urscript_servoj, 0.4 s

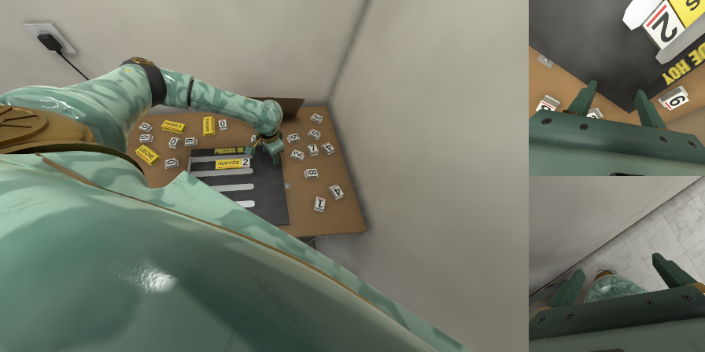R joints -27 5 -10 70 134 58 94, 55 -313 562, -3 -39 -92, -96 -23 14, 110. L joints 67 45 -95 100 84 -77 58, 436 214 847, 9 -5 -99, 42 91 0, 63. Torso joints 398. Base. Head 32 63. Camera 100 34 1414, 39 24 -89, 53 -85 0
servoj([-0.4721, 0.0927, -0.1782, 1.2245, 2.3314, 1.0108, 1.6327]) # right
rq_move(0) # right
servoj([1.1718, 0.7837, -1.6639, 1.7409, 1.4574, -1.3379, 1.0149]) # left
rq_move(109) # left
set_torso([0.398])
set_base([0.000, 0.000, 0.0000])
set_head([0.5566, 1.0989])

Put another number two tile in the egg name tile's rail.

servoj([-0.4730, 0.0926, -0.1782, 1.2250, 2.3306, 1.0101, 1.6339]) # right
servoj([1.2221, 0.3966, -1.6270, 1.2519, 1.6637, -1.4762, 1.4186]) # left
set_base([0.000, 0.000, -0.0005])
